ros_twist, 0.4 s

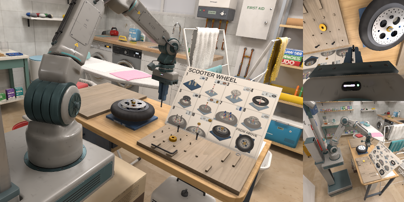R 558 -72 145, 0 0 -100, 21 98 0, 8. Base. Camera -304 -491 482, 82 45 -35, 51 -85 10

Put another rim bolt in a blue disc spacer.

twist: {linear: {x: 0.032, y: 0.236, z: 0.012}, angular: {x: 0.00, y: 0.00, z: 1.71}}
gripper: {position: 0.000}
cmd_vel: {linear: {x: 0.000, y: 0.000}, angular: {z: 0.000}}
